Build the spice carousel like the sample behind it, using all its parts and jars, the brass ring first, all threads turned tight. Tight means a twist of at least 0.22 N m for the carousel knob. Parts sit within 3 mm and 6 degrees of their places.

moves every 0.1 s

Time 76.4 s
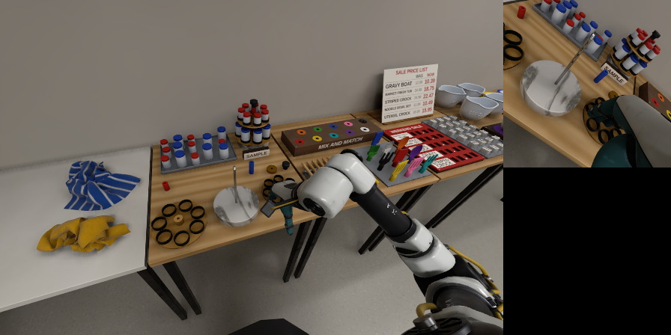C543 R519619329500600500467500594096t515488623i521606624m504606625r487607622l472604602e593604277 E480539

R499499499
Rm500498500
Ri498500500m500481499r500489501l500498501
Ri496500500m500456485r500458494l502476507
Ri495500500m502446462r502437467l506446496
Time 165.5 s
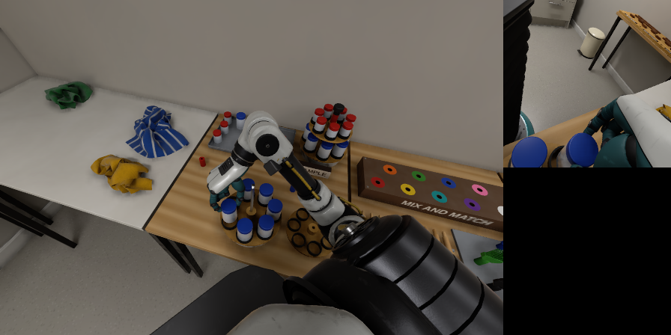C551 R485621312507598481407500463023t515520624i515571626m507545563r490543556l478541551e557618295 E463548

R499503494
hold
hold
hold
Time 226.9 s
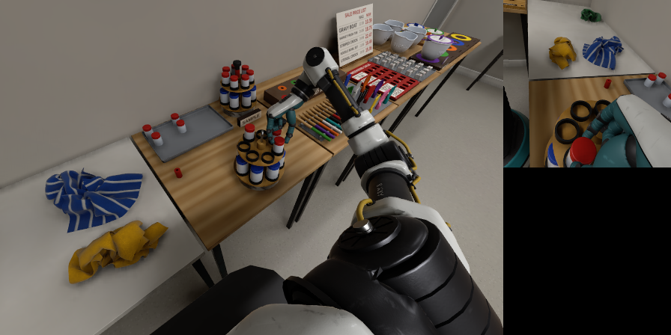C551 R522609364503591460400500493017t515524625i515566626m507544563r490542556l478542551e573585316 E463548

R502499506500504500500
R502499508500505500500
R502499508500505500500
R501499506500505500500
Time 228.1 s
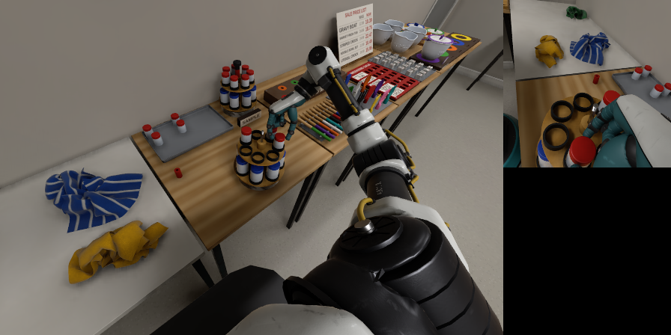C551 R523609368499591459400499502023t515519625i515571626m507544563r490542556l478541551e572584317 E463548

Rt500499500i500505500m500500506l501498505
Rm500500506r500499507l500499504
R499496498501501499500m500500506l500499506
R498486500501506499500m500500505r500500504
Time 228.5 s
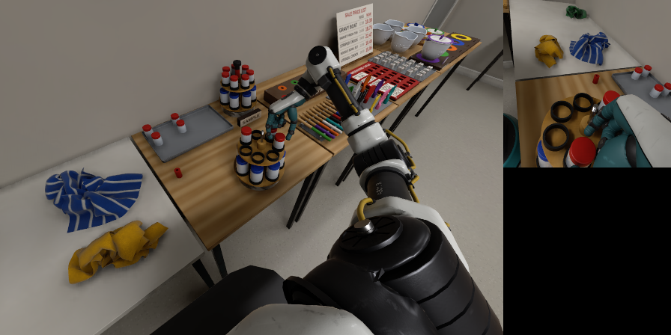C551 R523609368499591459400500503025t515519625i515575626m507544572r490540564l478539557e572584317 E463548

R496475503500512500500t500499500i500501500r500500502
R490469509500517500500r500500502
R482472515500519500500i500501500l500500501
R470481523500520500500t500499500
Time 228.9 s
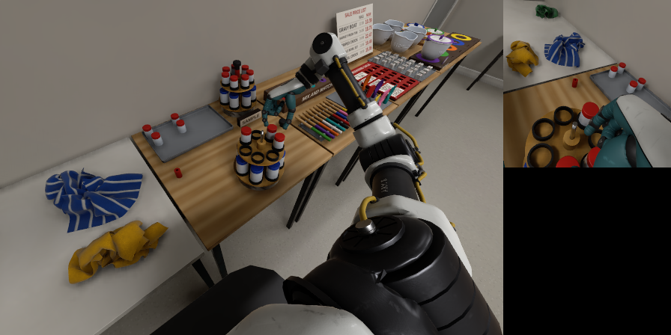C551 R518599373491591461403500524027t515518625i515576626m507544574r490540566l478539559e574581318 E463548

R460493529500521500500
R452504529500521500500
R448511526500521500500
R448516522501521500500
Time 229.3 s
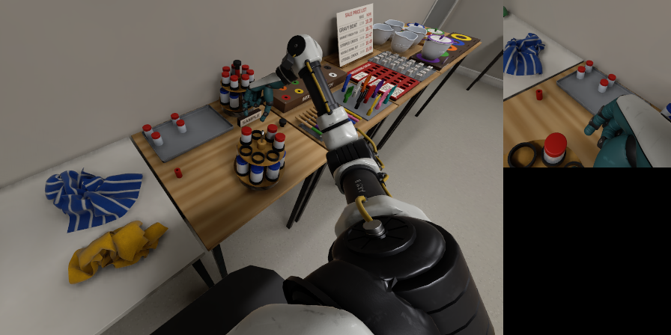C551 R500601384480591464413501549027t515518625i515576626m507544574r490540566l478539560e558588322 E463548

R448519519501521500500
R448522517501522500500
R447524516501522500500
R447526516501522500500
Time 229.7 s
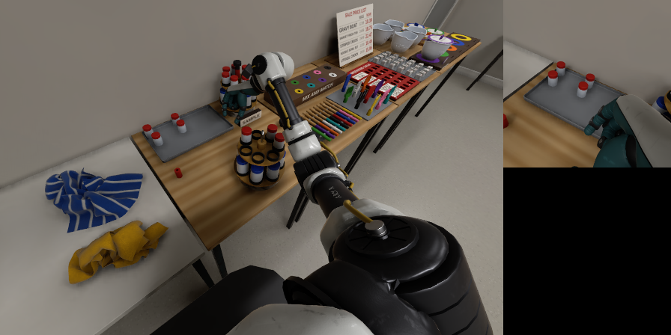C551 R481610392471591471430500571027t515517625i515576626m507544574r490540566l478539560e540597321 E463548

R448526515501521499500
R449527515501521499500
R448528515501521499500
R448528514501521500500
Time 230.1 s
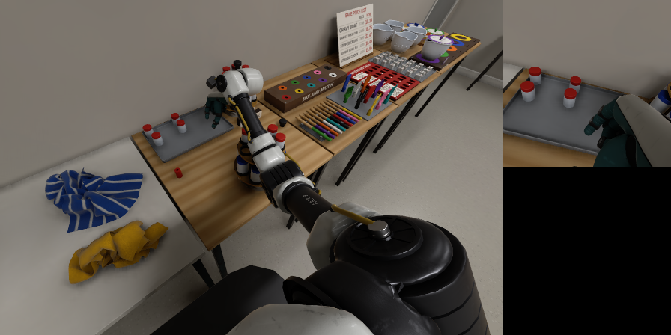C551 R464618398465591479449500586027t515517625i515576626m507544574r490540566l478539560e520602317 E463548

R447527513501521500500
R448526511501521499500
R450524510500520499500
R459521507501517499500
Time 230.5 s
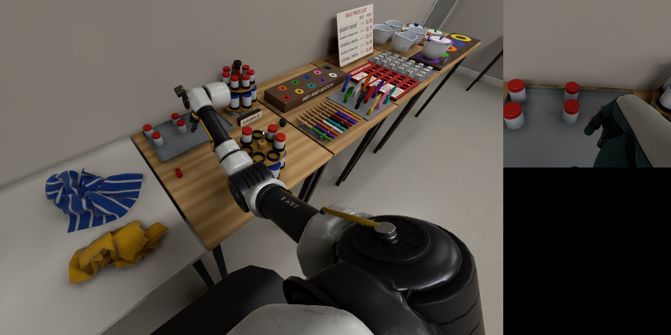C551 R442630404460591489476501597027t515517625i515576626m507544574r490540566l478539560e501599312 E463548

R470516504501513500500
R484510501
R494504500501503500500
R500500499
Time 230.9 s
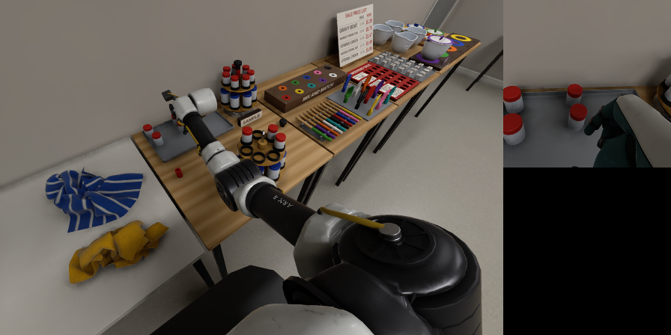C551 R437633406460591494485500599027t515517625i515576626m507544574r490540566l478539560e494596311 E463548

hold
hold
B500497503
B500489513
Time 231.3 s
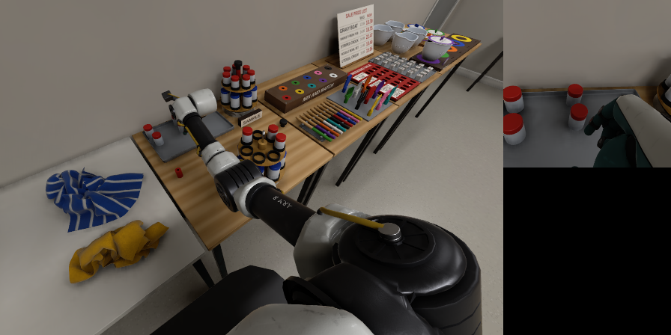C551 R437633406460591494485500599027t515517625i515576626m507544574r490540566l478539560e494596311 E463548

B501477527
B502465540
B502456550
B502450558
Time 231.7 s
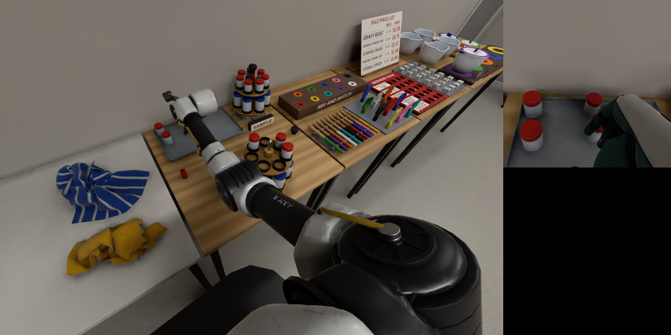C551 R437634406460591494485500599027t515517625i515576626m507544574r490540566l478539560e494596310 E463548

B503447563
B504446563
B504450559
B503457551
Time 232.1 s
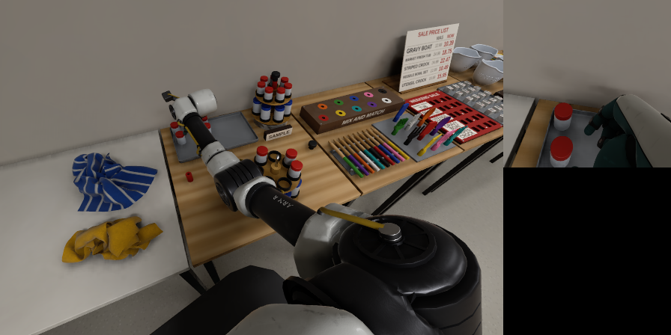C551 R436634406460591494485500599027t515517625i515576626m507544574r490540566l478539560e493596311 E463548

B502465542
B500476529
B500489514
hold
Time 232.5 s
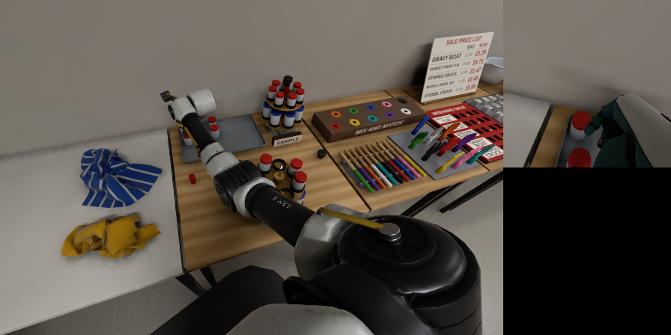C551 R435633405460591494485500599027t515517625i515576626m507544574r490540566l478539560e492596310 E463548

hold
hold
hold
hold
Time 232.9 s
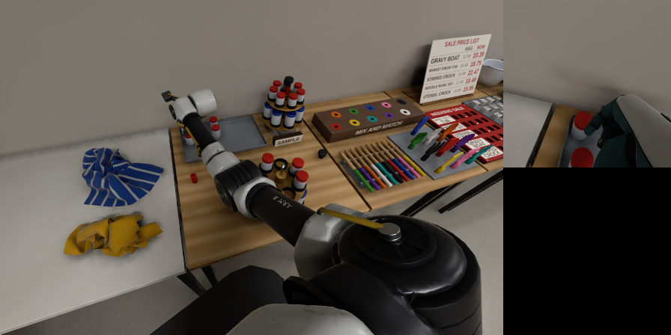C551 R437633406460591494485500599027t515517625i515576626m507544574r490540566l478539560e494596311 E463548

hold
hold
hold
hold
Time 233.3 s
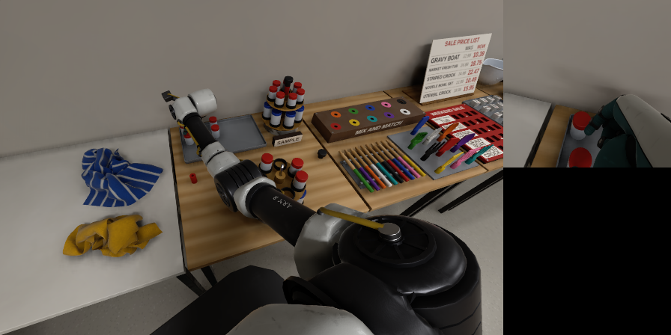C551 R436633405460591494485500599027t515517625i515576626m507544574r490540566l478539560e494596311 E463548

hold
hold
R502507498
R503515498t500506500i500494500
R503521498
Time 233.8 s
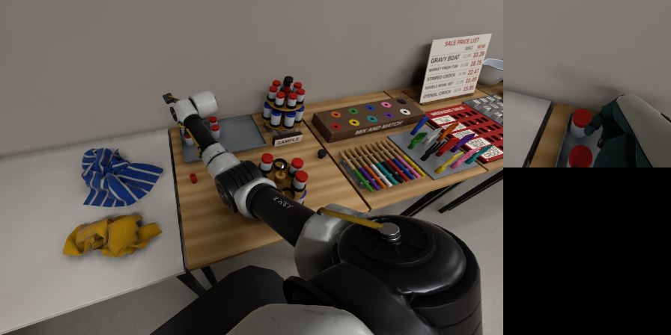C551 R437635405460591494485500599027t515518625i515576626m507544574r490540566l478539560e494597311 E463548

R501518499t500505500i500494500
R500513499t500505500i500494500
R500507498t500504500i500494500
R500502498t500501499i500497499
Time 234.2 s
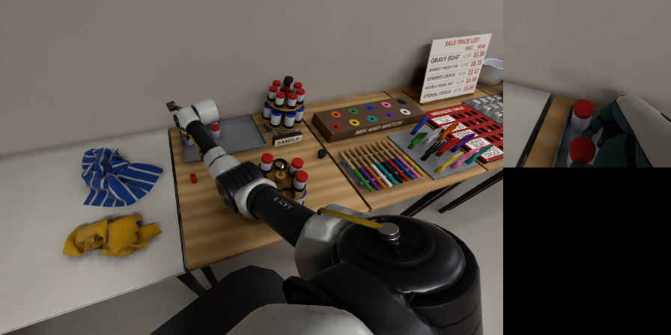C551 R437642406460591494485500599018t515524625i515569626m507544574r490540566l478539560e494597311 E463548

Rt500506498i501494498r500500499l501501499
Rt501510497i502490497m500500497r500500497l501500497
Rt501512498i502488497l501500497
R500499498m500500497r500500497l501500497
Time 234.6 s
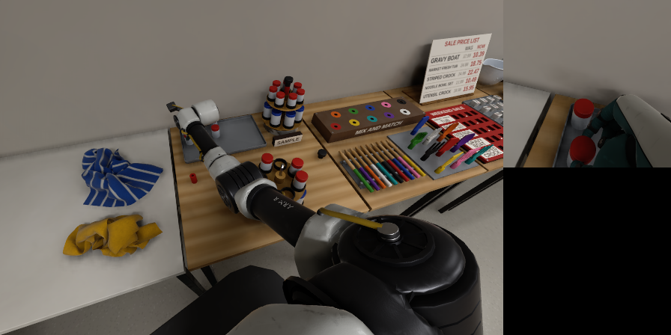C551 R437643406459591494485500599016t516525624i516568625m507544571r490540564l479539557e494597311 E463548

R500496498500499500500t500511498m500500497r500500497l501500497
R500484499500494500500m500500497r500500497
R501470500500489500500m500500497r500500497l500500498
R503454503500484500500
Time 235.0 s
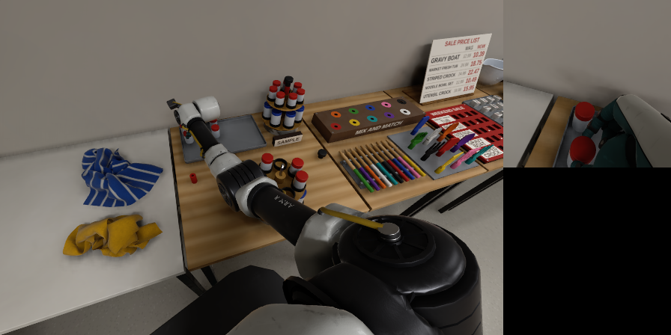C551 R437638405460591492479500598016t515525624i516568625m507544568r491540560l479539554e495596312 E463548

R507448503500480500500m500500497r500501497l500501498
R513443505500479500500
R519444506500479500500m500500497
R528447504500479500500t501511498m500501498r499501499l500501499
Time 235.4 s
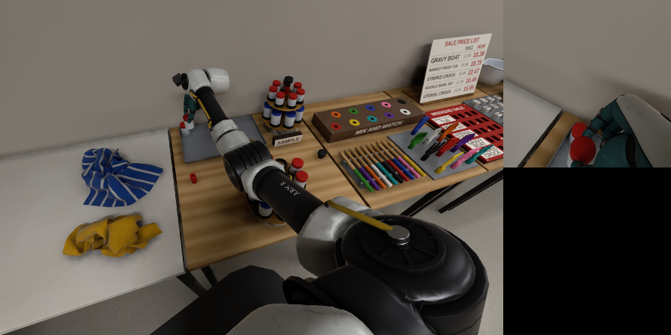C551 R442619407464591482454500589016t515525624i516568625m507544565r491541557l479540552e499587320 E463548

R536452500500479500500
R543458493500480500500
R546462486500480500500m500500499r500501499l500501499
R547468477499479500500
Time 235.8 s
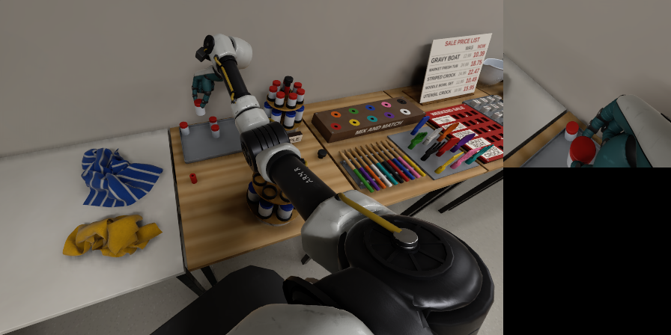C551 R457603406470592473433499574017t515525624i516568625m507545563r490542557l479541551e509580327 E463548

R547472471499478500500
R545476467499479500500
R544479464500479500500
R542483460499480500500
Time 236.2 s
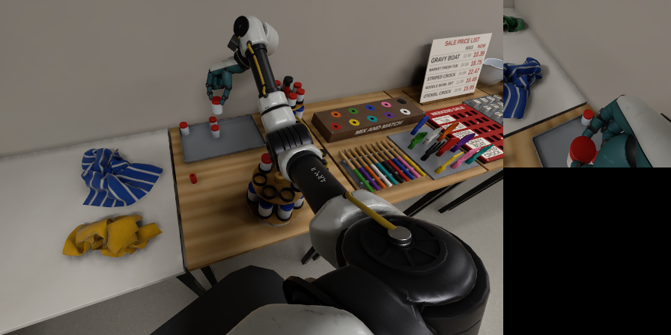C551 R474594394478592466415499553017t515525624i516568625m507545562r490542556l478542551e523583329 E463548

R539486456499480500500
R535490451499480500500
R531494447499480500500
R524499444498482500500
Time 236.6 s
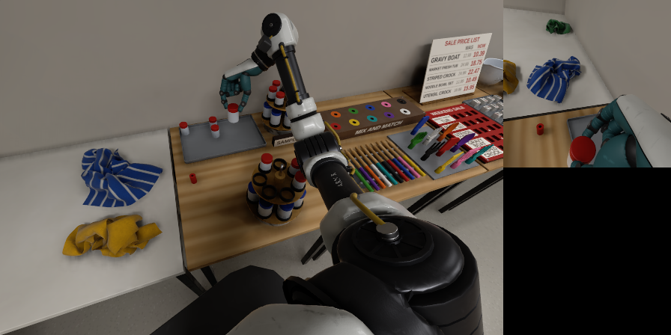C551 R488590377488592462404499529017t515525624i516568625m507545562r490542556l478542551e541588326 E463548

R519504442498483500500
R513508441499483500500
R511511440499483500500t502511497r500501500
R510514440499483500500
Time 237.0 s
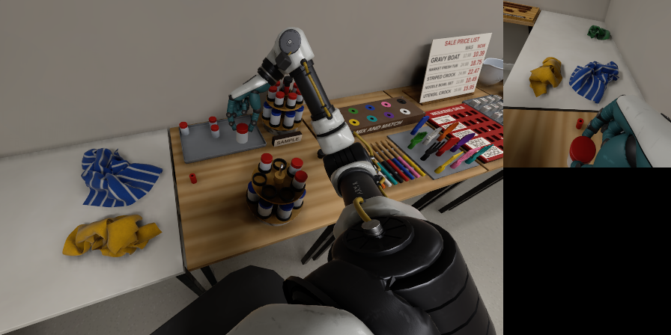C551 R494592358496592461400500509017t515525624i516568625m507545562r490542556l478542551e559591320 E463548

R512516442498482500500
R516519449498481500500
R520519459499481500500
R522517474499483500500
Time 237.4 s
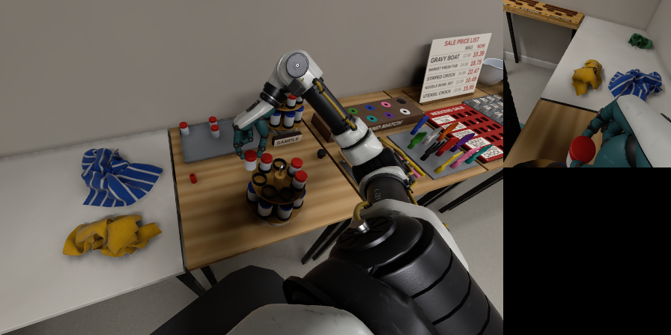C551 R500599339506592460401500484017t516525624i516568625m507545562r490543556l478542551e574587314 E463548

R520513486499486500500
R513508495499491500500
hold
hold
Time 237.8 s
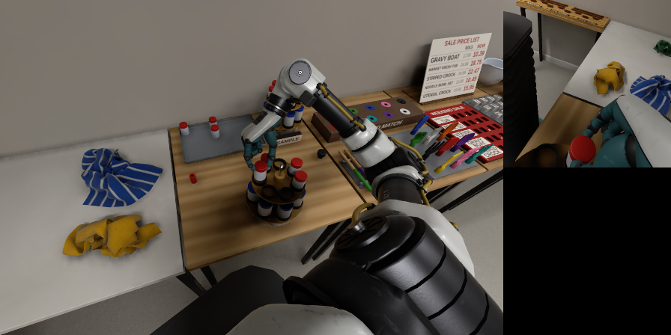C551 R506604334513591461405500468017t516525624i516568625m507545562r490543556l478542551e578585312 E463548

hold
hold
R499501498
R499504497
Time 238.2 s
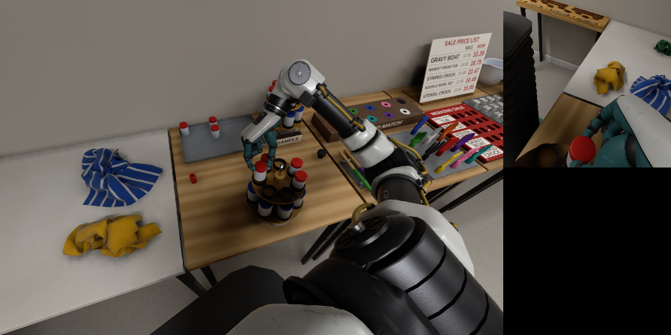C551 R506604333513591461405500468017t516525624i516568625m507545562r490543556l478542551e578585312 E463548

R499509497
R499511498
R499510498
R499507498
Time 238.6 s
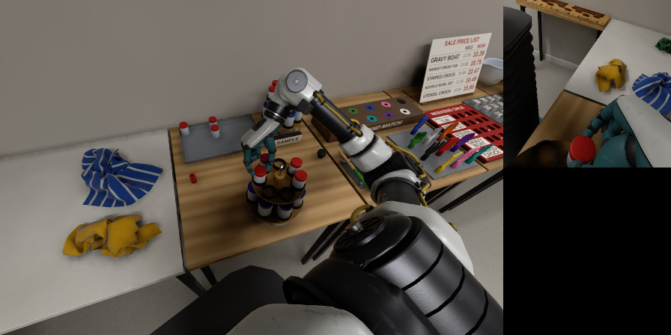C551 R506608333513591461405500468017t516525624i516568625m507545562r490543556l478542551e578587311 E463548

R499503498
Rt501508498i501492498
Rt500503500i500497500
Rt500499500i500501500
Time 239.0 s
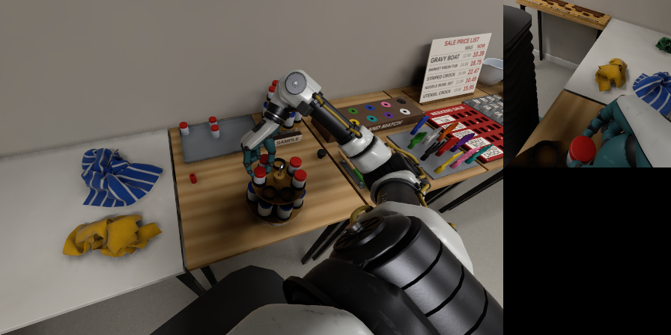C551 R506609333513591461405500468018t516524624i515569625m507545562r490543556l478542551e578588311 E463548

Rt500497500i500503500
Rt500496500i500504500
hold
Ri500502500m500499503r500499502l500499501
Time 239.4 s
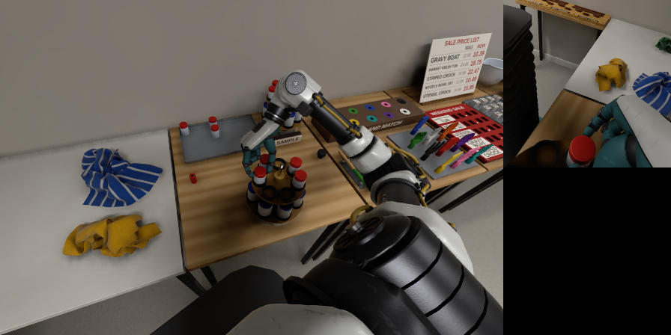C551 R506609333513591461405500468023t516520624i515572625m507545563r490543556l478542551e578588310 E463548

Ri500502500m500499507r500500504l500498505
R500496500500501500500m500498507r500499504l500499504
R501485504500503500500t499499500m500500506l501498504
R502473512500507500500t499497500i499502500m499500505r500497504l501499504
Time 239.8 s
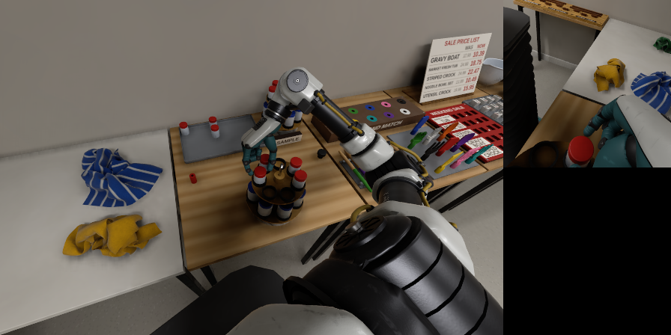C551 R507607334512591461404500470024t515519624i515574625m507543571r490542561l479539556e579587311 E463548

R505466528500512500500i500502500r500498504l501499504
R509469542500517500500m500500502r500499504
R514477553500520500500
R518485558500521500500
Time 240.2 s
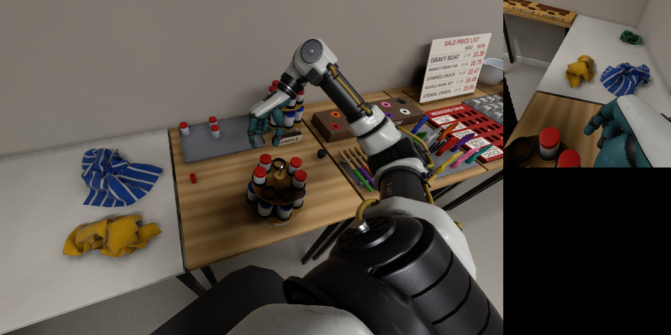C551 R510596350503591459400499492027t515517624i515576625m506543574r490540565l479539559e578580315 E463548

R523493558500521500500r500500501
R527499556501522499500
R532504554501522499500
R536506552501522499500
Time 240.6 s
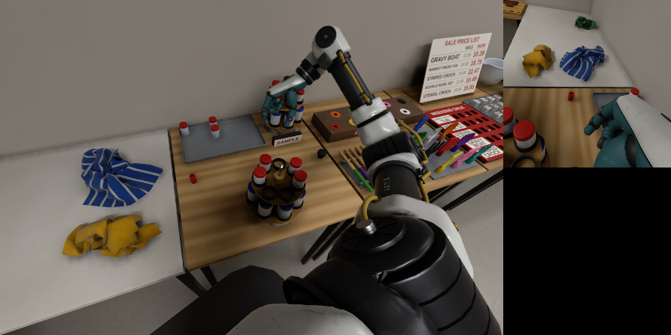C551 R521596372491591460402500521028t515517624i515576625m506543574r490540566l479539559e575579318 E463548

R538506550501522500500
R540504549501522500500
R540504549501522499500
R538504546501521499500
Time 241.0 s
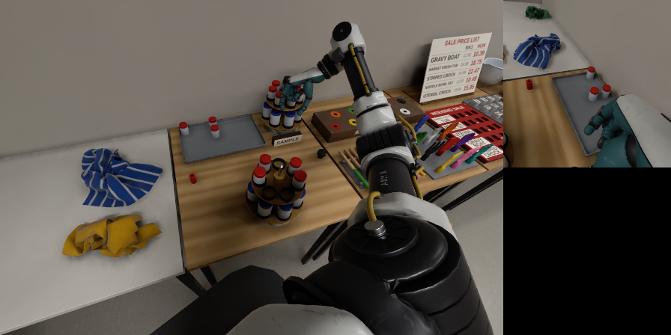C551 R535598391480591464412499548028t515517624i515576625m506543574r490540566l479539559e571576321 E463548

R531504538500518499500
R523503527500514499500
R512501514501508499500
hold
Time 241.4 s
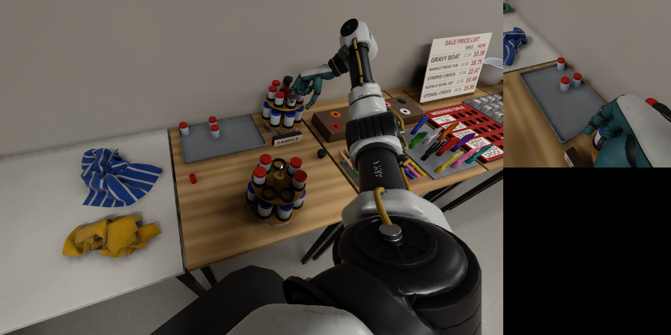C551 R543600401474591467421500561028t515517624i515576625m506543574r490540566l479539559e564572326 E463548

hold
R500498497
hold
B499499502
B498496509
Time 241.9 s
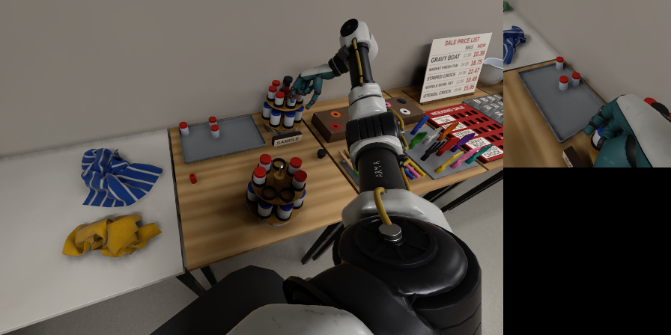C551 R543600402475591468421500561028t515517624i515576625m506543574r490540566l479539559e564572326 E463548

B495491520
B492486531
B489482541
B487478551
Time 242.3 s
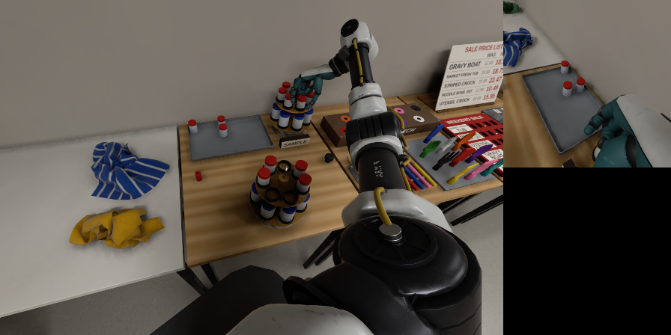C551 R544600402475591468421500561028t515517624i515576625m506543574r490540566l479539559e564572327 E463548

B485474559
B483471566
B482468572
B481465578
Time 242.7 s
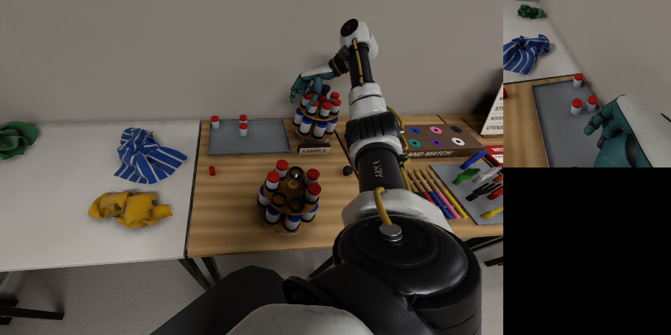C551 R543600402475591468421500561028t515517624i515576625m506543574r490540566l479539559e563572329 E463548

B481464580
B480463583
B480462585
B480463583
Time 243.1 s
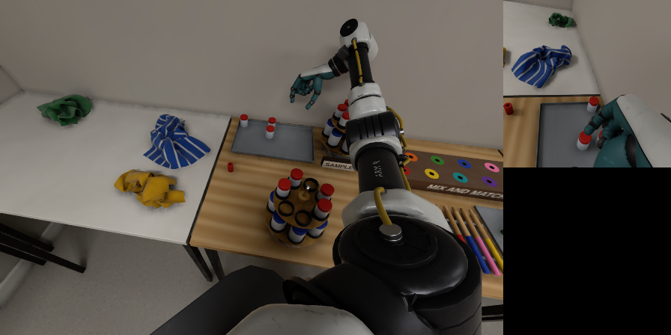C551 R543600402475591468421500561028t515517624i515576625m506543574r490540566l479539559e563572327 E463548

B481464581
B482466577
B483468573
B484471566
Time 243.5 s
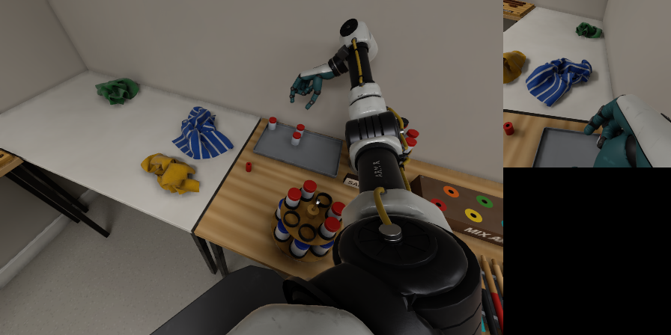C551 R543600402475591468421500561028t515517624i515576625m506543574r490540566l479539559e562572328 E463548

B485474558
B487479548
B490483540
B493488529
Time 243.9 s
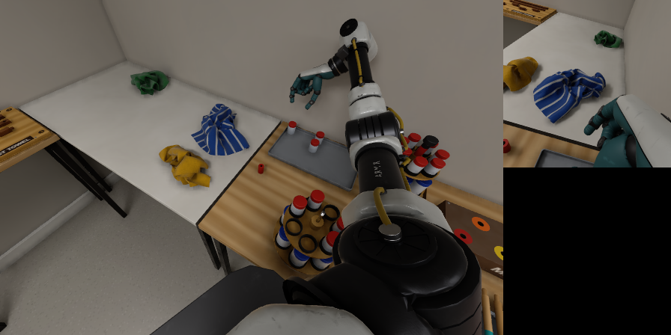C551 R543600401475591468421500561028t515517624i515576625m506543574r490540566l479539559e563572326 E463548

B495492519
hold
hold
hold
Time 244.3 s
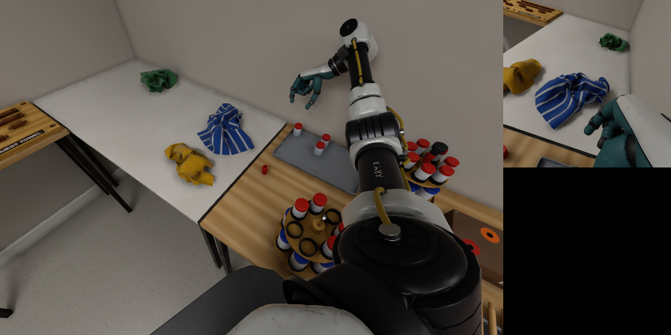C551 R543600401475591468421500561028t515517624i515576625m506543574r490540566l479539559e563572326 E463548

hold
hold
E498501
E482502
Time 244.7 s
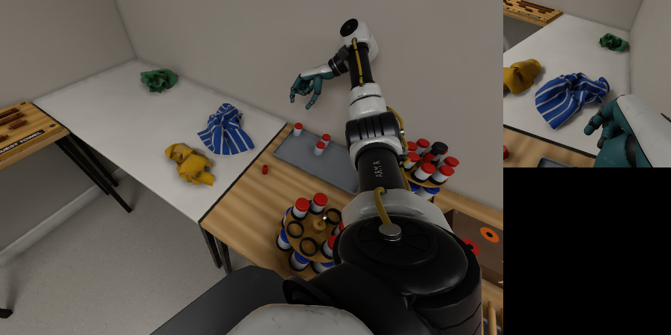C551 R543600402475591468421500561028t515517624i515576625m506543574r490540566l479539559e563572326 E463548

E455504
E429505
E419506
E433505
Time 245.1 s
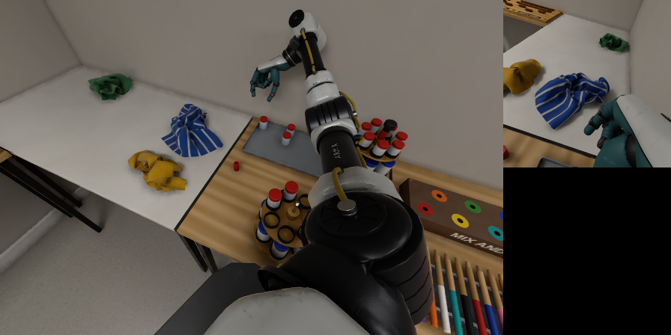C551 R502600408483591463409500542028t515517624i515576625m506543574r490540566l479539559e539572339 E450549

hold
hold
hold
hold
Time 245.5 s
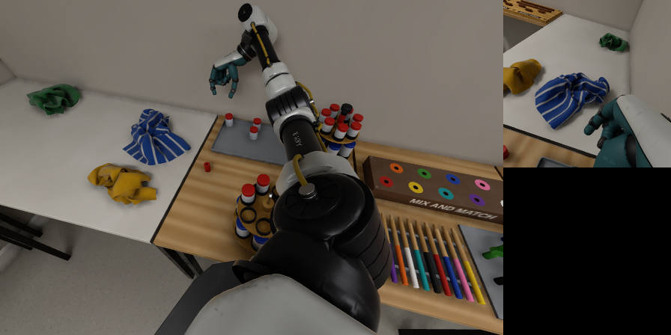C552 R477600407488591461404500529028t515517624i515576625m506543574r490540566l479539559e523572344 E442550

hold
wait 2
R501498498500507500500
R501498500500514500500
R502506503500519500500
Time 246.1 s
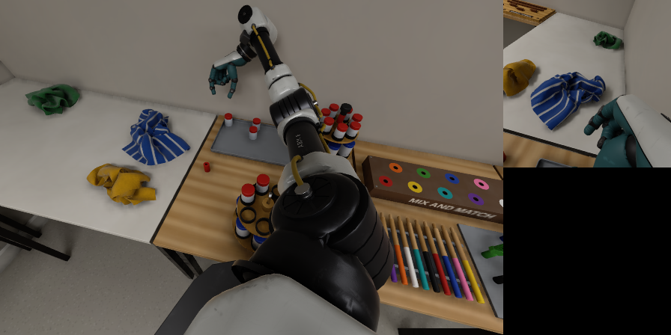C552 R476600407486591462407500536028t515517624i515576625m506543574r490540566l479539559e528573343 E442550

R501515508500520500500
R501528516500520500500
R502536524500520500500
R503542529500520500500
